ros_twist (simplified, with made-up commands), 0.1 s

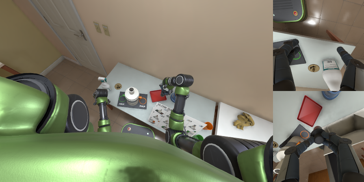R 462 -138 295, -3 -4 -100, -54 -84 5, 17, tips 0 -18 145, 12 16 146, -12 16 147. L 319 399 125, 0 0 -100, 15 99 0, 103, tips 0 60 146, 12 -60 147, -12 -60 147. Base. Camera 93 13 964, 43 10 -90, 22 -97 0

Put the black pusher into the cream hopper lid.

right_twist: {linear: {x: 0.001, y: 0.007, z: 0.001}, angular: {x: 0.00, y: 0.00, z: 0.00}}
right_gripper: {position: 0.002}
right_thumb: {thumb_x: 0.000, thumb_y: 0.000, thumb_z: 0.000}
right_index: {index_x: 0.000, index_y: 0.000, index_z: 0.000}
right_middle: {middle_x: 0.000, middle_y: 0.000, middle_z: 0.000}
left_twist: {linear: {x: 0.000, y: 0.009, z: -0.004}, angular: {x: -0.02, y: 0.00, z: 0.00}}
left_gripper: {position: 0.104}
left_thumb: {thumb_x: 0.000, thumb_y: 0.000, thumb_z: 0.000}
left_index: {index_x: 0.000, index_y: 0.000, index_z: 0.000}
left_middle: {middle_x: 0.000, middle_y: 0.000, middle_z: 0.000}
cmd_vel: {linear: {x: -0.022, y: 0.255}, angular: {z: 0.03}}
